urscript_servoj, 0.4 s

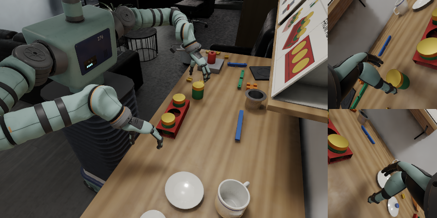R joints 64 82 -57 131 77 -69 72, 461 -215 131, 0 0 -100, 94 34 0, 72, tips 12 -3 104, 18 81 105, 3 81 105. L joints 49 76 -39 128 79 -79 70, 470 229 122, 0 -1 -100, -95 30 0, 72, tips 13 3 105, 18 -82 105, 4 -82 105. Torso joints 212. Base. Camera 713 -519 606, -38 65 -66, 88 46 -5
servoj([1.1150, 1.4383, -0.9929, 2.2900, 1.3488, -1.2115, 1.2653]) # right
rq_move(28) # right
set_thumb([0.012, -0.003, 0.104]) # right
set_index([0.018, 0.081, 0.105]) # right
set_middle([0.003, 0.081, 0.105]) # right
servoj([0.8500, 1.3287, -0.6864, 2.2403, 1.3723, -1.3703, 1.2216]) # left
rq_move(26) # left
set_thumb([0.013, 0.003, 0.105]) # left
set_index([0.018, -0.082, 0.105]) # left
set_middle([0.004, -0.082, 0.105]) # left
set_torso([0.212])
set_base([0.000, 0.000, 0.0000])

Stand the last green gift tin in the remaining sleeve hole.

servoj([1.1158, 1.4382, -0.9931, 2.2907, 1.3491, -1.2134, 1.2667]) # right
servoj([0.8131, 1.3198, -0.6928, 2.2288, 1.3230, -1.3394, 1.2041]) # left
set_thumb([0.012, 0.004, 0.105]) # left
set_base([0.000, 0.000, -0.0002])
